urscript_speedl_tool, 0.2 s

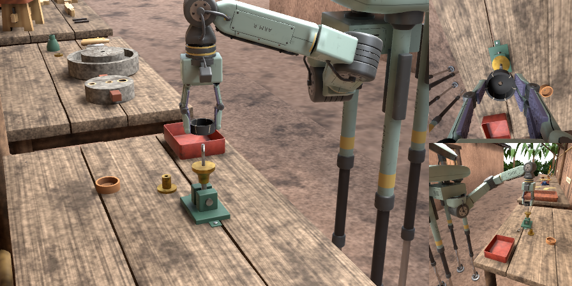R -34 463 1264, -1 100 0, -99 -1 -14, 54. Base. Camera 666, -1 38 93, 100 2 0

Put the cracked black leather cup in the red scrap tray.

speedl(in_tool([-0.220, -0.006, 0.011, 0.00, 0.00, 0.06]), a=5)
rq_move(144)
set_base([0.000, 0.000, 0.00])
